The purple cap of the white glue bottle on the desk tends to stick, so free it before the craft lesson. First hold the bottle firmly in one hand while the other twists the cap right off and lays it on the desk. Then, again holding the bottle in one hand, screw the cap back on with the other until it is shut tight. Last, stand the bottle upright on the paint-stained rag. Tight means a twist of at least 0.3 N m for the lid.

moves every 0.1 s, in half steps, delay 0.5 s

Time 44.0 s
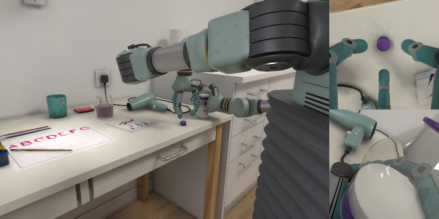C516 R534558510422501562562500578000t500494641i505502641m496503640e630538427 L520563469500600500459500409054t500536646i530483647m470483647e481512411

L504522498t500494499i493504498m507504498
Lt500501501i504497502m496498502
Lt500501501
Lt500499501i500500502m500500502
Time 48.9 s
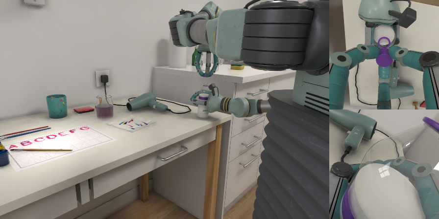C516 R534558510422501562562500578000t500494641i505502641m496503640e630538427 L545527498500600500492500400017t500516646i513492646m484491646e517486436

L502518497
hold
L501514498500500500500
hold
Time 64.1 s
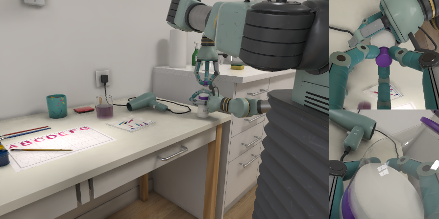C516 R534558510422500563563500578013t500483643i512507643m489508642e630538426 L545536498500600500575500434017t500515646i514492646m485491646e515475433

R520494484t500497500i504503500m496503500
R521494482t500494500i507504500m493504500
R521494482t500497500i504502500m496502500
R522496481t500493500i506504500m493504500
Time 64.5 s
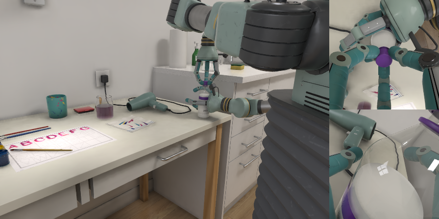C516 R535558510422500563563500578064t500459646i534519646m466519647e630538426 L545536498500600500575500434017t500515646i514492646m484491646e515475433

R523494479t500497500i503502500m497502500
R525494475t500494500i505503500m495503500
R530492471t500496500
R537492464t500495500i504503500m496502500
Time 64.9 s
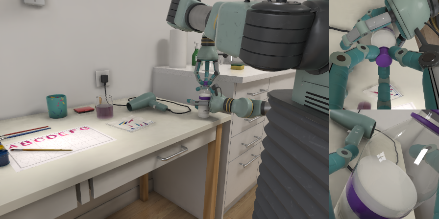C516 R537558508422500563563500578081t500451647i542524647m458524647e634542425 L545536498500600500575500434017t500515646i514492646m484491646e515475433

R547490459i503502500m497502500e517578435 L502492497
R561490448t500497500i503502500m497502500e524582425 L500470496
R573486440e535578423 L493446493i479509488m521512487
R582476433e543570423 L460440484500498500500
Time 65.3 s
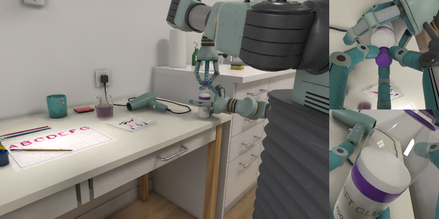C516 R540558506422500563563500578093t500445647i547527647m453527647e638548422 L545536498501600500575500434017t500515646i514492646m484491646e515475433

R586464431e549558429 L423448473500494500500
R581448431 L390468461499492502500
R574440435 L370482456499490502500
R560442446 L363492454500488500500
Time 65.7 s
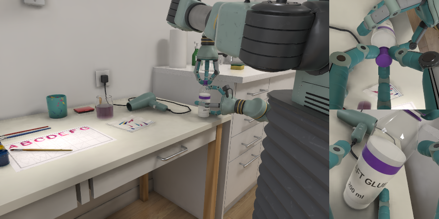C516 R547558500422500562562500578102t500441647i551529647m449529647e641560413 L545534498501600500575500434017t500515646i514492646m484491646e515474433

R548452457 L362496453500488500500
R531468473 L362496453500488500500
L362496453499490502500i480511487
L362494453499490502500e433514449
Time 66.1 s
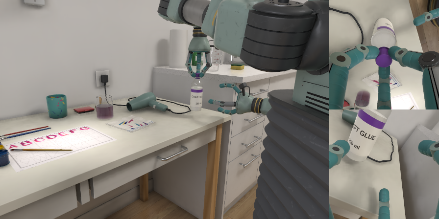C516 R560552489422500563563500578103t500440647i551530647m449530647e647570400 L533527494500600500577500436017t500515646i514491646m484491646e508470429

L362496453499488502500e439516450
L362496453500488500500e445512452
L362496453500488500500e453508451
L365498455500490500500e461508457
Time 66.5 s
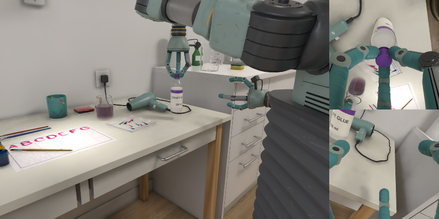C516 R567545483422500563563500578103t500440647i551530647m449530647e652574395 L511527487501600500581500442017t500515646i514491646m484491646e493469420

L377504458500490500500e467516465
L409522469e476522478
L445538479
L476544490501498503500
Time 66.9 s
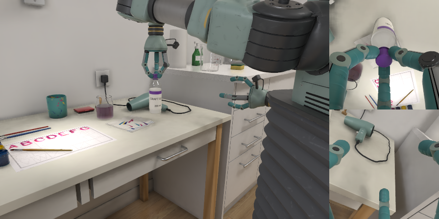C516 R568545483422500563563500578103t500440647i551530647m449530647e653574395 L489527480500600500584500447017t500515646i514492646m484491646e482471411

L494538494
L500522496
hold
hold
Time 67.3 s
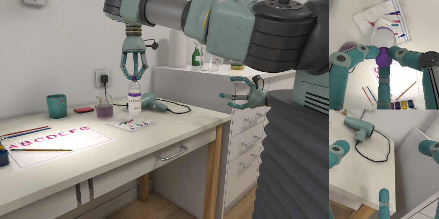C516 R568545483422500563563500578103t500440647i551530647m449530647e653574395 L471529474501600500587499451017t500515646i514492646m484491646e476473404

hold
hold
hold
Li480511488m522511487
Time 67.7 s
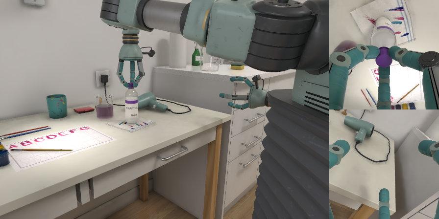C516 R568545483422500563563500578103t500440647i551530647m449530647e653574395 L468535474500600500587500451017t500515646i514492646m484491646e474476403

L504494498
hold
hold
L504496498
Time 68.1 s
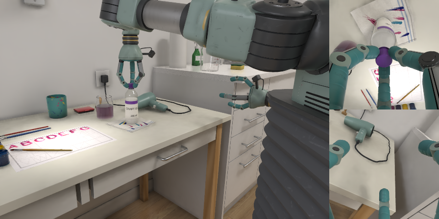C516 R568545483422500563563500578103t500440647i551530647m449530647e653574395 L468536474500600500587500451017t500515646i514492646m484491646e474477403

L504500498t500489495i484508492m517509491
Lt500496498i494503497m506503497
Lt500501500i501500500m499500500
Lt500502500i502499500m498499500
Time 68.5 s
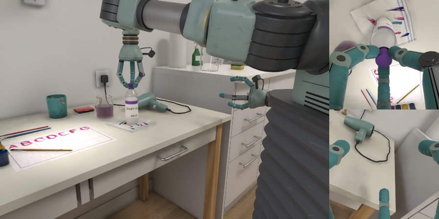C516 R568545483422500563563500578103t500440647i551530647m449530647e653574395 L469536474500600500587500451017t500515646i514492646m485491646e474477403

Lt500503500i502499500m498499500
Lt500504500i503498500m497498500
Lt500512500i510494500m490494500
Lm492496500
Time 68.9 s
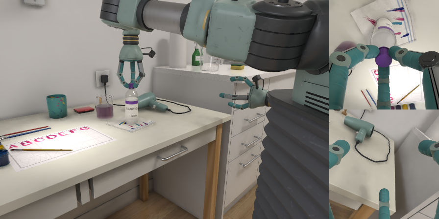C516 R568545483422500563563500578103t500440647i551530647m449530647e653574395 L469536474500600500587500451018t500516646i515492646m484490646e474477403

Lt500508500m494497500
hold
L501492498t500504500i504498500m496498500
L501478498i503498500
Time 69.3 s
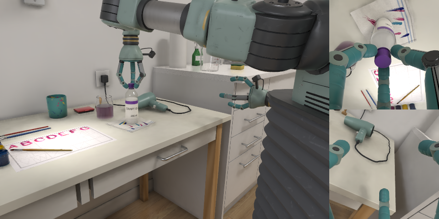C516 R568545483422500563563500578103t500440647i551530647m449530647e653574395 L469536474500600500587500451026t500520646i518490646m481488646e474477403

L502460497t500504500i504498500m496498500
L503446495t500504500i503498500m497498500
L505440492502500501500t500505500i504498500m496498500
L515440476510500506500t500504500i504498500m496498500
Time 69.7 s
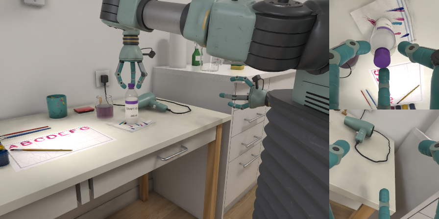C516 R568545483422500563563500578103t500440647i551530647m449530647e653574395 L469536474500600500587500451044t500530646i526485647m474485646e474477403

L524442461520500513500t500504500i504498500m496498500
L532448449527500517500i503498500
L533456448527500517500
L526470462521500511500
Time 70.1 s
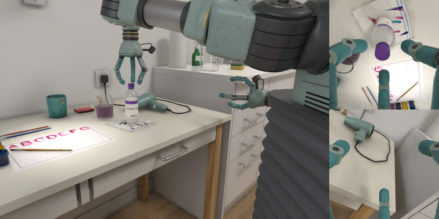C516 R568545483422500563563500578103t500440647i551530647m449530647e653574395 L469532474500600500587500451054t500535646i530483647m470482646e474475403

L517482477
hold
hold
hold
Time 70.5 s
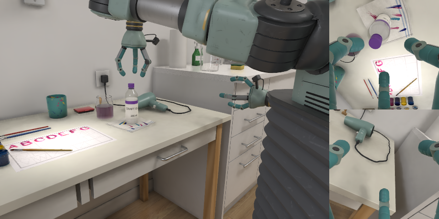C516 R568545483422500563563500578103t500440647i551530647m449530647e653574395 L472522469493599510587511452064t500540646i535480647m465480646e469471394

hold
hold
hold
hold
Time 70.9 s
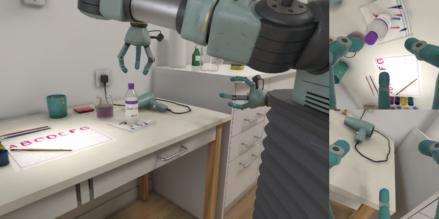C516 R568545483422500563563500578103t500440647i551530647m449530647e653574395 L474520465490598517586517453065t500540646i535480647m465480646e465472387

L499498497499500502500
hold
hold
hold
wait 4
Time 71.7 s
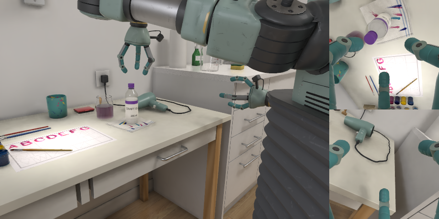C516 R568545483422500563563500578103t500440647i551530647m449530647e653574395 L474520465490598517586517453065t500540646i535480647m465480646e465472387

hold
hold
hold
hold
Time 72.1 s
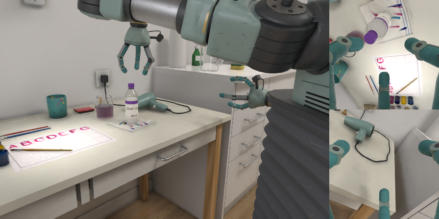C516 R568545483422500563563500578103t500440647i551530647m449530647e653574395 L474520465489598517586518453065t500540646i535480647m465480646e465472387

hold
hold
hold
hold
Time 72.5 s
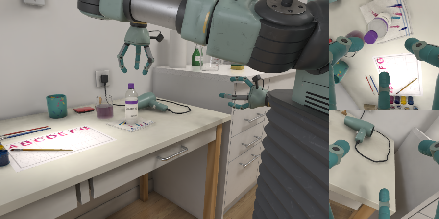C516 R568545483422500563563500578103t500440647i551530647m449530647e653574395 L474520465489598517586518453065t500540646i535480647m465480646e465472387

done
